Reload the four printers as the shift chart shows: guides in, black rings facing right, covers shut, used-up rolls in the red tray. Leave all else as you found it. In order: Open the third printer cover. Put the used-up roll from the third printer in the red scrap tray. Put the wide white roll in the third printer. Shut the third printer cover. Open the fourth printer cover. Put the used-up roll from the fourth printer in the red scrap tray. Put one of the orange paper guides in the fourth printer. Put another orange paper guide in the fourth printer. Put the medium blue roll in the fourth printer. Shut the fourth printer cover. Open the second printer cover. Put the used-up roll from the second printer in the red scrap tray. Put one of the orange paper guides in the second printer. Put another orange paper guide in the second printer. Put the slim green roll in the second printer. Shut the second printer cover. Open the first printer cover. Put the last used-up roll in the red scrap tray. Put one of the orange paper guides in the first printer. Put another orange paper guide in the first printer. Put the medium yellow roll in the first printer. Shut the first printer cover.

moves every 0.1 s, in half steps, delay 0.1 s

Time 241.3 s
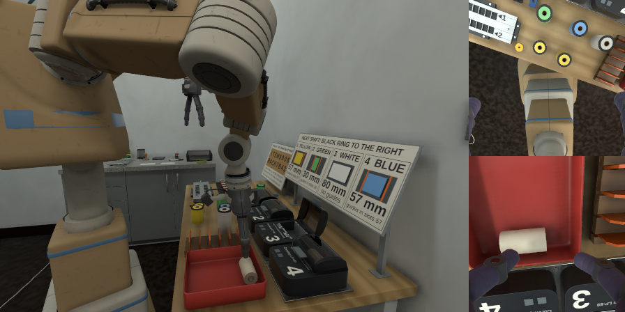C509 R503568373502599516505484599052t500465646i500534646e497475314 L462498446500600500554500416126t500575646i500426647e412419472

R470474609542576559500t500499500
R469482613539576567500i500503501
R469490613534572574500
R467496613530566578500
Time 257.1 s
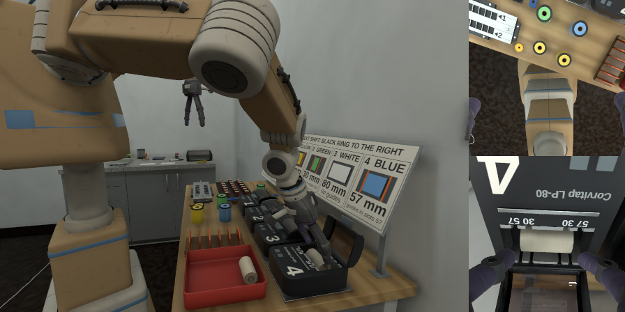C509 R547571364540591508481500598060t500461646i500538647e498475317 L462498446500600500554500416126t500575646i500426647e412419472

hold
hold
R502516500
R506532501t500505500i500495500
R504530500
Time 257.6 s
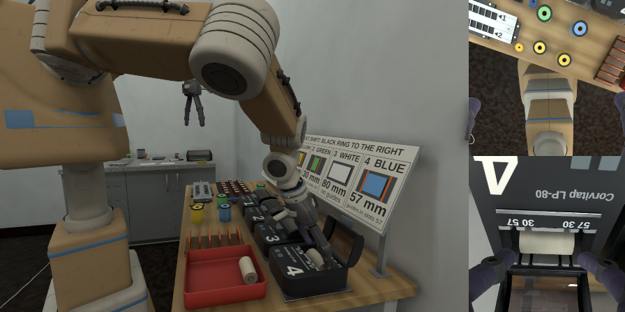C509 R548575364540591508481500598059t500462646i500538647e498477319 L462498446500600500554500416126t500575646i500426647e412419472

R500512500t500505500i500495500
Rt500502500
Rt500507499i500490499
R496500502t500512497i500483496
Rt500514497i500480495
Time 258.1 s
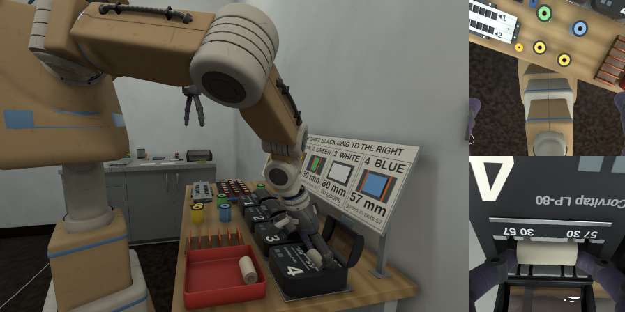C509 R549576364540591508481500598053t500465646i500534647e498478319 L462498446500600500554500416126t500575646i500426647e412419472

Rt500515497i500480495
Rt500515497
R496494500
R496476500
R494456501
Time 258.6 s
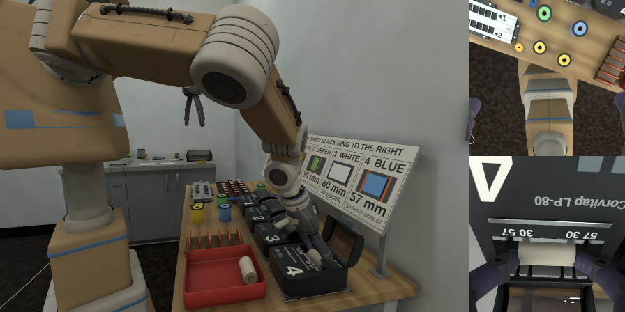C509 R549576364540591508481500598047t500468646i500531646e498478319 L462498446500600500554500416126t500575646i500426647e412419472

R480448500498500502500t500512497i500483496
R458452497497502508500t500511498
R422468495496502516500i500484497
R392484494495500524500t500510498
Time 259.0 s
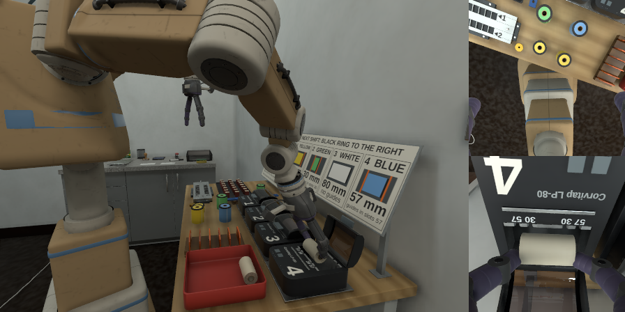C509 R543567363537593507482500598047t500468646i500531646e497473315 L462498446500600500554500416126t500575646i500426647e412419472

R378496493495500528500i500485497e497492490
R372500490495502530500e500490500
R372504490493502529500t500509498i500486497e502498502
R378506491493500529500e502506504
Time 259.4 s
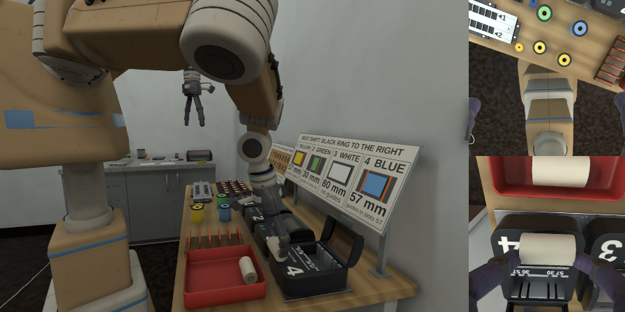C509 R518567361519598504482500598047t500468646i500532646e497472313 L462498446500600500554500416126t500575646i500426647e412419472

R400504493495500526500
R428502496496500518500
R460502498497500510500
R482500500
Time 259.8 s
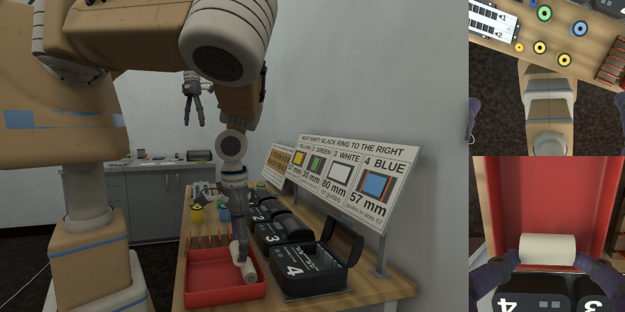C509 R500568360505600500482501598047t500468646i500532646e497473313 L462498446500600500554500416126t500575646i500426647e412420472

hold
R496496500500500502500
hold
hold
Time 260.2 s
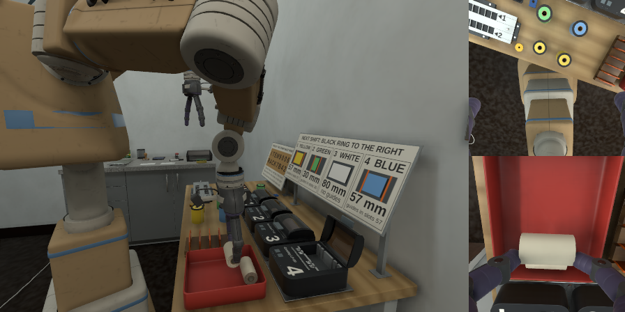C509 R499568360503600500482501598047t500468646i500532646e497473313 L462498446500600500554500416126t500575646i500426647e412420472

R498518502
R498540504
R496552502
R496548502502500500500t500507499i500489498
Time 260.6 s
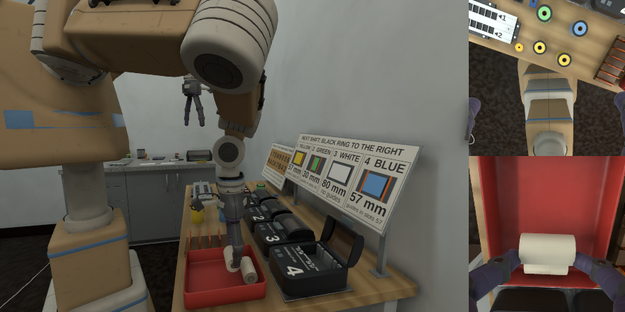C509 R499574360503600500482501598047t500468646i500532646e497477315 L462498446500600500554500416126t500575646i500426647e412420472

R496532500t500502500i500496500
R496514500t500499500i500501500
Rt500497500i500503500
Rt500496500i500505500
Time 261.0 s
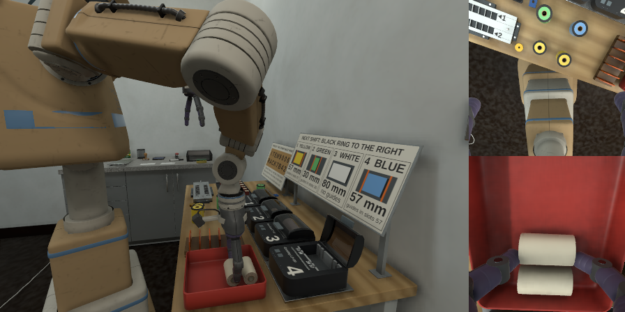C509 R499580360503600501482500598051t500466646i500533647e497479315 L462498446500600500554500416126t500575646i500426647e412419472

hold
Rt500497500
hold
hold
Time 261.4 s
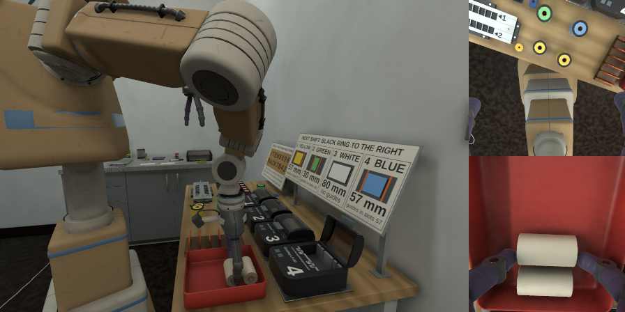C509 R499580360503600501482500598058t500462646i500537647e497479315 L462498446500600500554500416126t500575646i500426647e412420472

hold
R498474500
R496452502500498500500t500506500i500494500
R483446512502490500500t500512500i500488500
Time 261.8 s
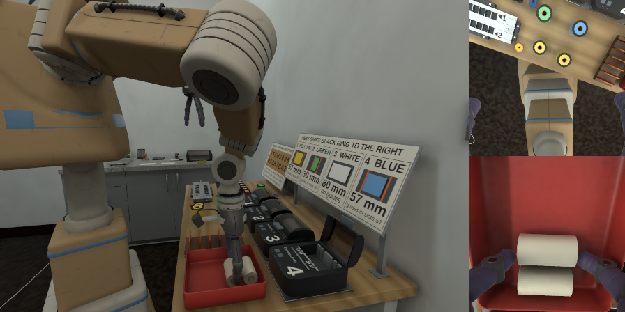C509 R499579360503600501482500598059t500462646i500537647e497479315 L462498446500600500554500416126t500575646i500426647e412420472

R469452525506478501500t500512500i500488500
R460466534510458499500t500512500i500488500e502488498
R456478537516442498500t500512500i500488500e496494496
R451486541519430496500t500506500i500494500e497496490
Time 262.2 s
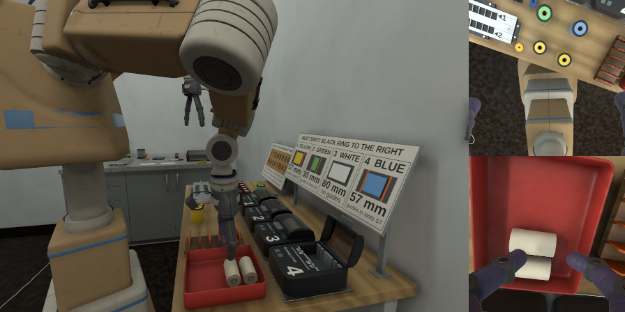C509 R493569365503600507461495592032t500476646i500524647e497475313 L462498446500600500554500416126t500575646i500426647e412419472

R449488541521426494500t500508498i500488497
R449492541523424492500t500504500i500495500
R449496541523426490500t500508497i500489496
R449500541524428485500t500516493i500478490
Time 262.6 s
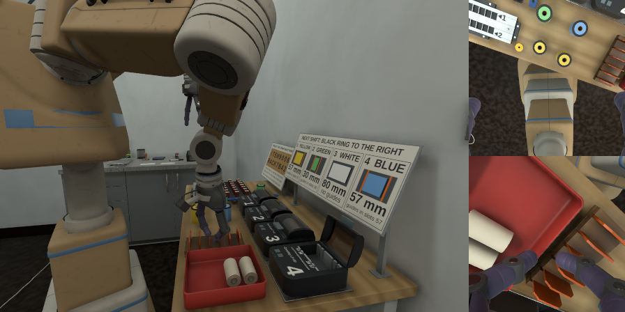C509 R484568373500598521424487564014t500484645i500515645e496475312 L462498446500600500554500416126t500575646i500426647e412419472

R449502541524428483500t500503499i500496499
R449504541524430481500t500506498i500491497
R451506539525436479500t500493504i500510505
R456508537520452482500
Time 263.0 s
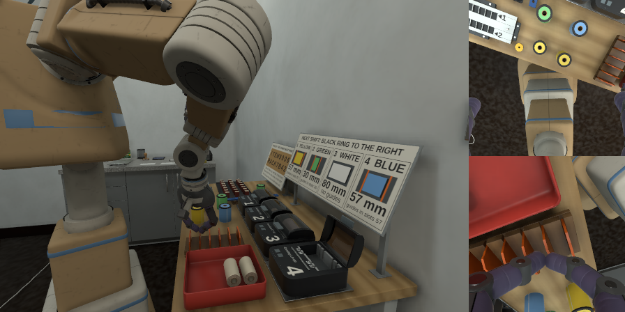C509 R472569383496593537401492509000t500491643i500505643e493481310 L462498446500600500554500416126t500575646i500426647e412419472

R462508532513468487500
R476504519507484495500
hold
R496498502
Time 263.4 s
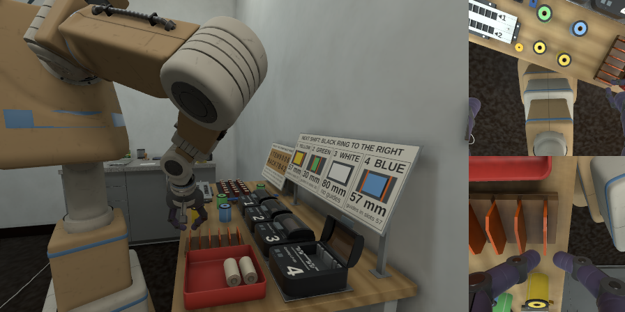C509 R466571388495590544401500488012t500485646i500514647e493485311 L462498446500600500554500416126t500575646i500426647e412419472

hold
R498500500
R500516498500498498500
R502530496500496498500t500505500i500495500e498510504
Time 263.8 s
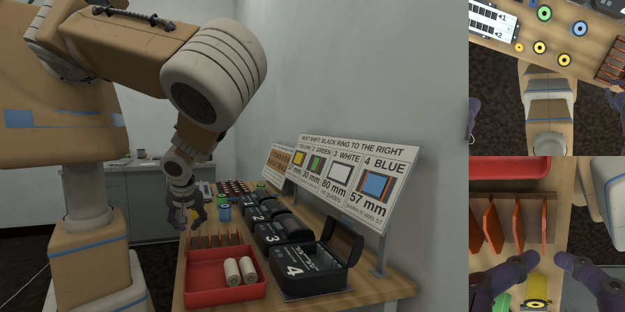C509 R466572388495590544401500488013t500485646i500514647e493486311 L462498446500600500554500416126t500575646i500426647e412419472

R500526496
R498514500500498500500t500505500i500495500
Rt500505500i500495500
Rt500505500i500495500
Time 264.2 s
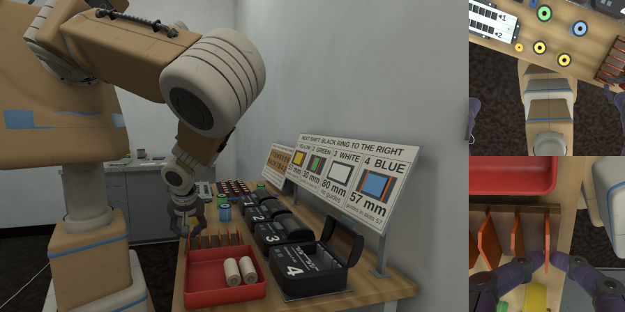C509 R467576388494590544401500486002t500491646i500509647e493487312 L462498446500600500554500416126t500575646i500426647e412420472

Rt500505500i500495500
Rt500509495i500486493
R498494500t500518489i500472483
R498474500t500526483i500462472
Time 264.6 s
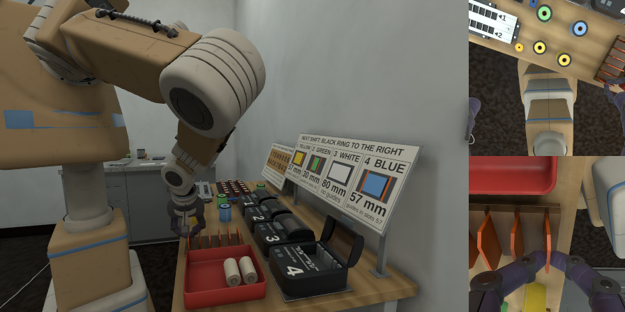C509 R467576388494590544401500486000t500493646i500507647e493487312 L462498446500600500554500416126t500575646i500426647e412420472

R502448498500502500500t500525484i500464474
R523422490496512502500t500525484i500463474
R550408481494524501500
R576414472490538503500
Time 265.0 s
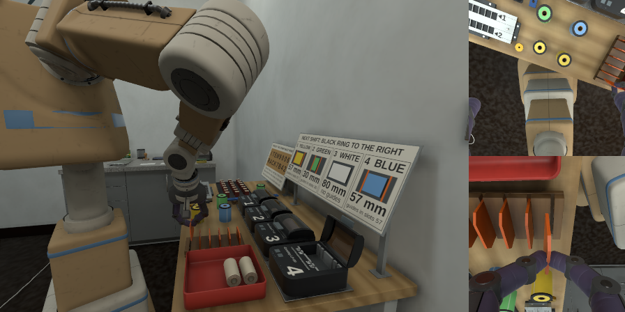C509 R472562386497590543400500494000t500494645i500507646e493478308 L462498446500600500554500416126t500575646i500426647e412420472

R595430464487552505500
R605452459489560505500
R612466456492564503500
R616482456492566501500
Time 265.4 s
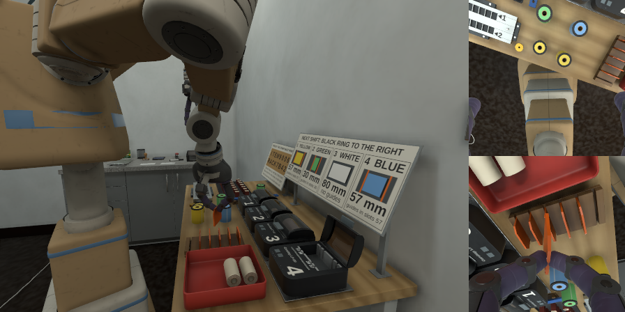C509 R494552377510593535406497534000t500494645i500507646e491469302 L462498446500600500554500416126t500575646i500426647e412420472

R616492456494566499500
R618504455498566498500e498492498
R614514456500564496500
R614524456503564494500
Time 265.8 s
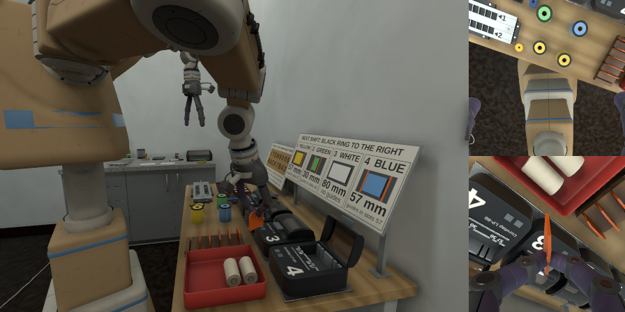C509 R519552368524594526431498572000t500494645i500507646e490467301 L462498446500600500554500416126t500575646i500426647e412419472

R612532456505564492500
R610540456507562491500
R603546459509556489500
R580540469507542491500
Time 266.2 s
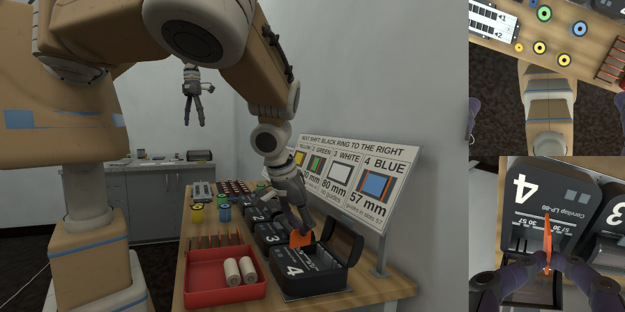C509 R542561359537591517468495594000t500494645i500507646e492471304 L462498446500600500554500416126t500575646i500426647e412419472

R557530476505528492500
R529516489
R506504497500504496500
hold
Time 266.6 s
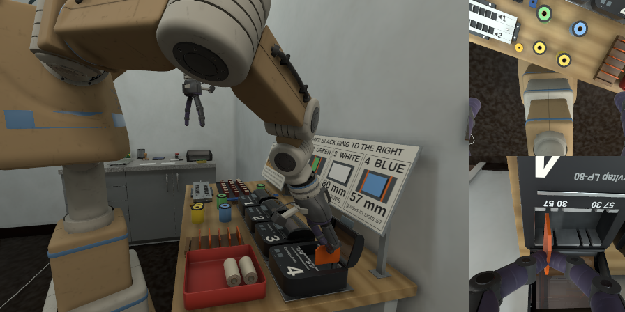C509 R550566356542590514480494598000t500494645i500507646e493474307 L462498446500600500554500416126t500575646i500426647e412419472

hold
hold
R496498500502498500500
R494500501506498501500
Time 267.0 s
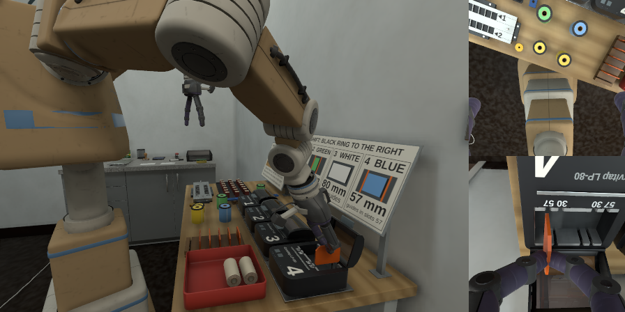C509 R550566356542590515479494598000t500494645i500507646e493474306 L462498446500600500554500416126t500575646i500426647e412419472

R496502500
R496502500
R496504502
R496506502
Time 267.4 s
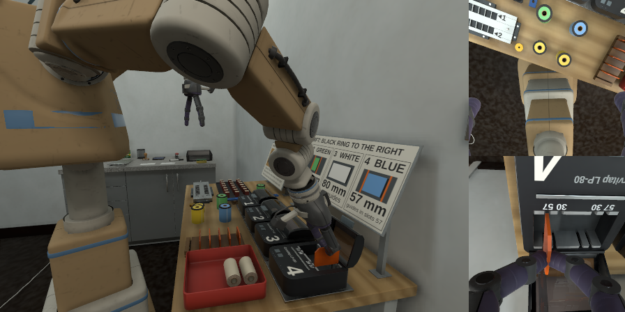C509 R550567356542589517479491597000t500494645i500507646e492474305 L462498446500600500554500416126t500575646i500426647e412419472

R498508500
R498510500
R496510502
R496508502
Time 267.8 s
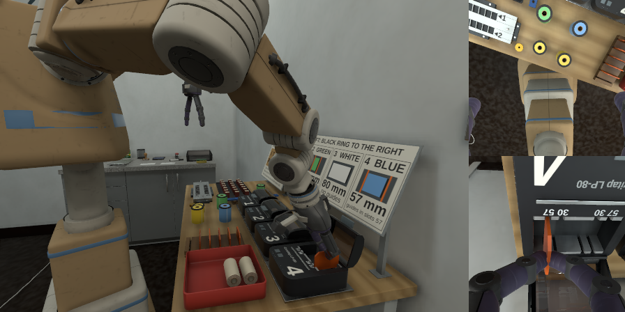C509 R550570356542589517479491597000t500494645i500507646e493476306 L462498446500600500554500416126t500575646i500426647e412419472

R496508500
R496508500
R498508500
R498508500
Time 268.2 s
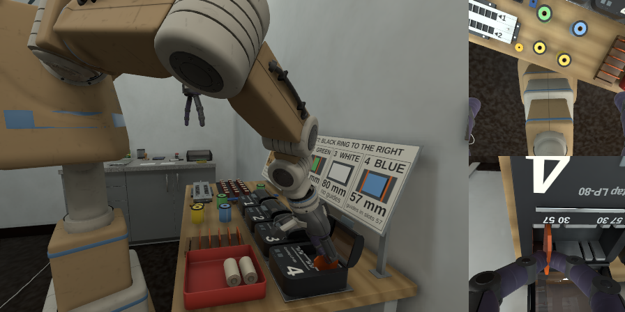C509 R550572356542589517479491597000t500494645i500507646e493477307 L462498446500600500554500416126t500575646i500426647e412419472

R498506500t500513494i500479489
R496504500t500499500i500499500
R496502500t500498500i500502500
Rt500496500i500504500
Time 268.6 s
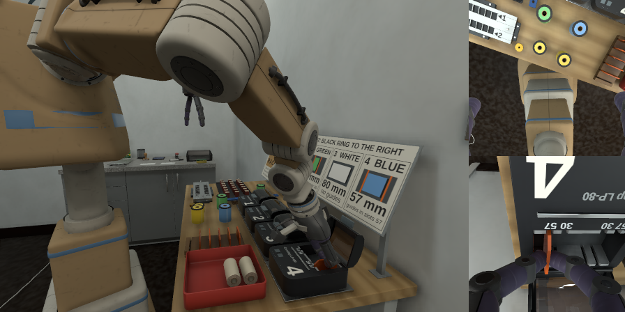C509 R550574355542589517479491597000t500492646i500508647e493478308 L462498446500600500554500416126t500575646i500426647e412419472

Rt500494500i500506500
Rt500492500i500506499
Rt500491501i500504500
Rt500491502
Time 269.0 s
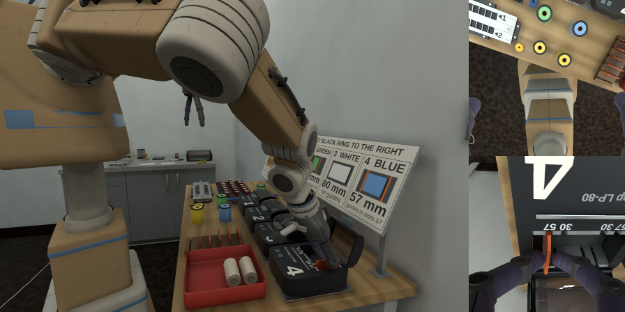C509 R550574356542589517479491597009t500489644i500514646e493478308 L462498446500600500554500416126t500575646i500426647e412419472

R494486499t500491502e504488502
R490470501498498500500t500491503e502482498
R468458513498488502500
R434456529494474503500t500502501
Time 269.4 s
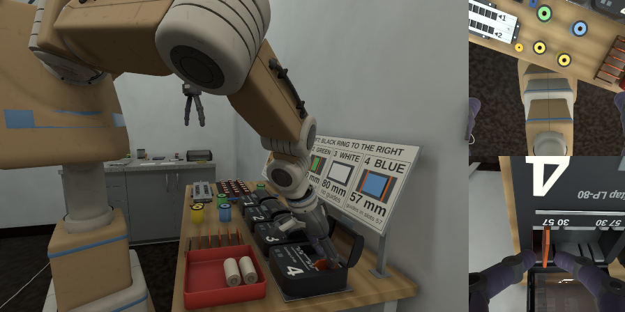C509 R547569356541590517476492597018t500480647i500515647e493474306 L462498446500600500554500416126t500575646i500426647e412419472

R405462544491456505500t500505500
R390472548489442507500t500505499
R386480550491432507500
R384488551491428507500
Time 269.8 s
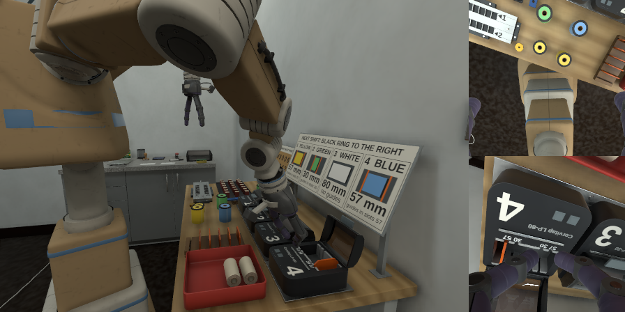C509 R526564366530592524442497582014t500485646i500515647e491472302 L462498446500600500554500416126t500575646i500426647e412419472

R382496551495426506500
R380500551498424502500
R382506551502426500500e509508513
R382512551504426498500e512514521
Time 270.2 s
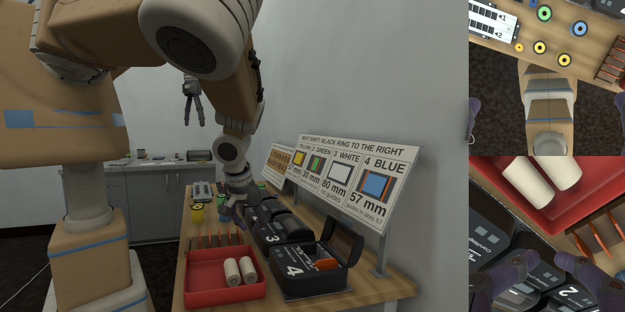C509 R502564376513593533409498541013t500485646i500515647e492473304 L462498446500600500554500416126t500575646i500426647e412419472

R386516552508430499500e513520528
R388520548510432497500
R403522542510444497500
R424518532508460497500
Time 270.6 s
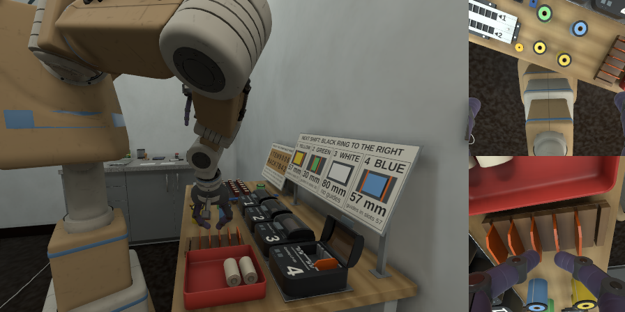C509 R480569386497591541400499495013t500485646i500515647e494478310 L462498446500600500554500416126t500575646i500426647e412419472

R454510519506478499500
R477504508
hold
hold
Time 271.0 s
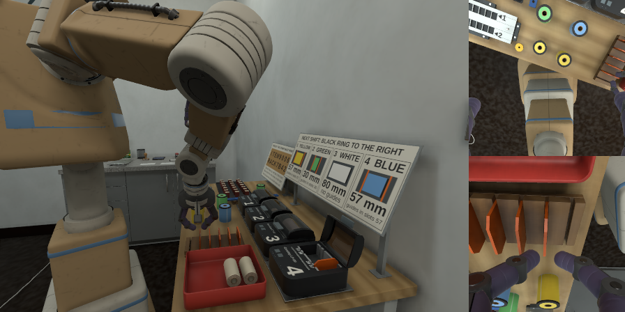C509 R474571389494590543401500485013t500485646i500515647e495481312 L462498446500600500554500416126t500575646i500426647e412419472

R498500500
R498516500
R498530500t500505500i500495500
R498526500
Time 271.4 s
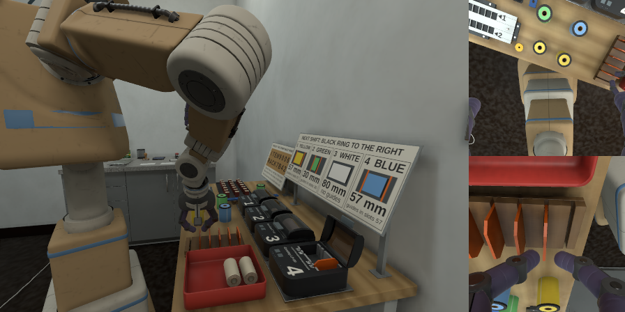C509 R474574389494590543401500486012t500486646i500514647e494483312 L462498446500600500554500416126t500575646i500426647e412419472

R498510502t500505500i500495500
R498502502t500505500i500495500
Rt500505500i500495500
Rt500505500i500495500
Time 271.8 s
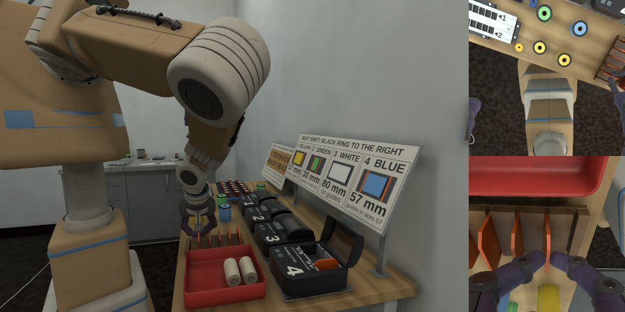C509 R474576389494590543401500486001t500492646i500509647e494484313 L462498446500600500554500416126t500575646i500426647e412419472

Rt500504498i500492496
R498494500t500514492i500477487
R498474500t500523485i500465476
R502448500500502500500t500525483i500464474
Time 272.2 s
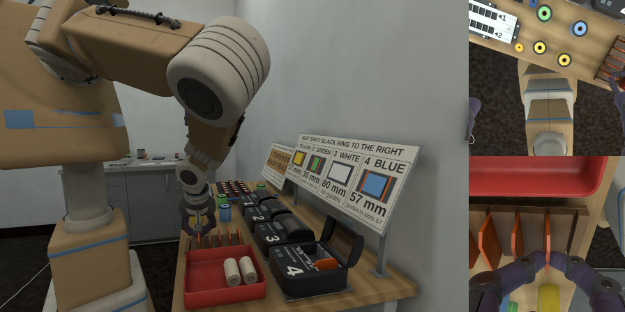C509 R474576389494590543401500486000t500493646i500507646e494484313 L462498446500600500554500416126t500575646i500426647e412419472

R523420494496514502500t500525484i500463474
R547404489494530503500t500524485
R576410482490550503500e505434489
R595428478487562505500
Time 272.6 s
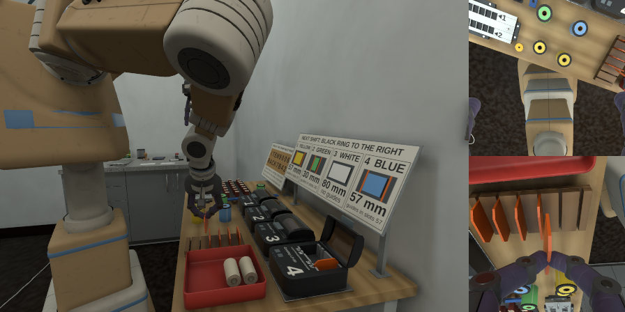C509 R483558386501591541400498506000t500494645i500507646e495472309 L462498446500600500554500416126t500575646i500426647e412419472

R611448476487572505500
R618470473492574503500
R624490471494576499500
R622504471496574498500
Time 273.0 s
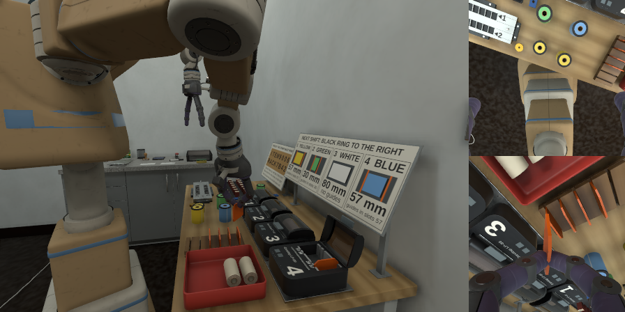C509 R508551380517594531416497554000t500494645i500507646e495467308 L462498446500600500554500416126t500575646i500426647e412419472

R618518473501574494500
R620530471505576492500
R616544473507574491500e513522528
R605550475509566491500e514524536
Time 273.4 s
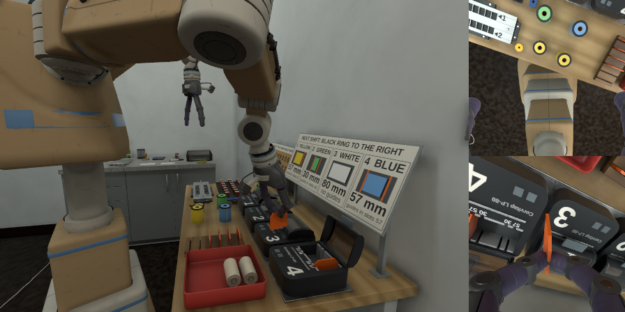C509 R533557375532592520454497589000t500494645i500507646e497469313 L462498446500600500554500416126t500575646i500426647e412419472

R585546479507552491500
R556534484507534491500
R527518491
R506506497500506496500
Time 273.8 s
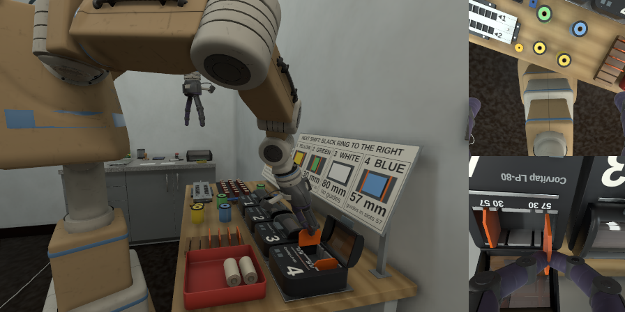C509 R547565371541590515479494598000t500494645i500507646e498474317 L462498446500600500554500416126t500575646i500426647e412419472

R498498500
hold
hold
R496498500504500500500
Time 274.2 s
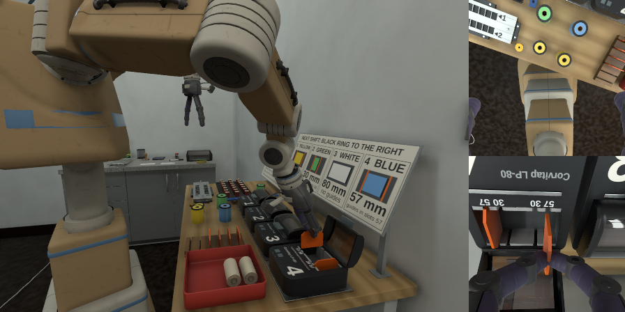C509 R547566371542590514480494598000t500494645i500507646e498474317 L462498446500600500554500416126t500575646i500426647e412419472

R496498500508498501500
R496500500
R496504500
R496506502
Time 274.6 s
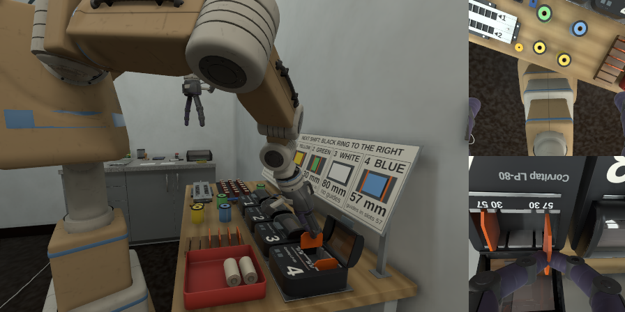C509 R547567371541589517479491597000t500494645i500507646e498474316 L462498446500600500554500416126t500575646i500426647e412419472

R496506502500500502500
R498508500
R498508500
R496508500
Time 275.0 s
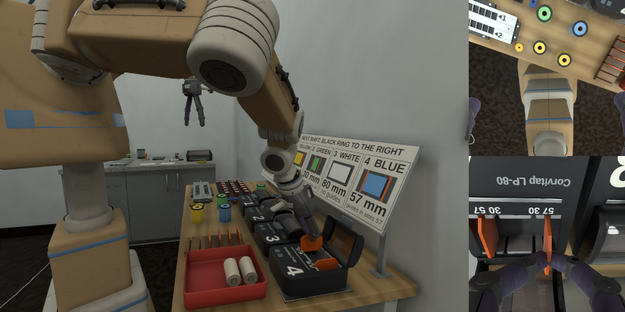C509 R547569371540590517479491597000t500494645i500507646e498475316 L462498446500600500554500416126t500575646i500426647e412419472

R496508500
R496508502
R496508502
R498508502
